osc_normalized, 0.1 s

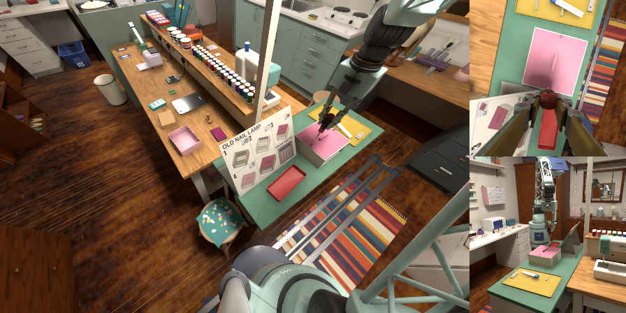R 690 144 1070, 0 0 -100, -32 -95 0, 31. Base. Camera 41 245 1565, 48 27 -83, 50 -87 0

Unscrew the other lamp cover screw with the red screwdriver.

[-0.002, 0.004, 0.000, -0.007, 0.008, 0.258, 1.00, 0.000, 0.000, 0.000]
